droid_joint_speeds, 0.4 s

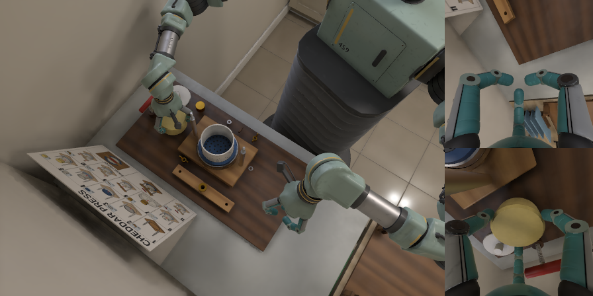R joints 73 44 -83 84 -133 101 -130, 550 -294 72, 0 0 -100, 75 -67 0, 87, tips 0 -54 147, 44 24 147, -43 24 147. L joints 88 43 -87 118 -141 104 -119, 511 178 201, 32 -3 -95, -90 -32 -29, 22, tips 0 19 132, 16 -9 132, -16 -9 132. Torso joints 441. Base. Camera 705 174 1031, -22 -27 -94, -78 63 0

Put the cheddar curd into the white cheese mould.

[0.59, 0.05, -0.09, 0.17, 0.15, 0.52, -0.13, 0.49, 0.000, 0.000, 0.000, 0.000, 0.000, 0.000, 0.000, 0.000, 0.000, 0.00, 0.00, 0.00, 0.00, 0.00, 0.00, 0.00, 0.84, 0.000, 0.000, 0.000, 0.000, 0.000, 0.000, 0.000, 0.000, 0.000, 0.000, 0.000, 0.000, 0.000]
